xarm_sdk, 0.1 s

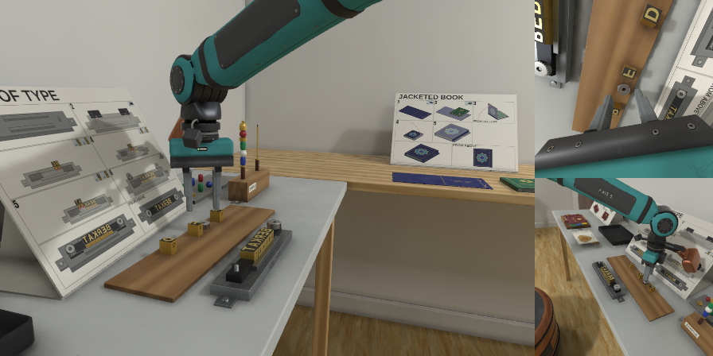R 707 -315 57, 0 0 -100, 81 59 0, 38. Camera 330 274 262, 38 -90 -22, -92 -39 1
arm.set_servo_cartesian([707.1, -314.6, 56.6, -179.9, 0.1, 126.2])
arm.set_gripper_position(293)

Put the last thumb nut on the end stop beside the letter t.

arm.set_servo_cartesian([706.3, -313.8, 42.1, -179.9, 0.0, 126.1])
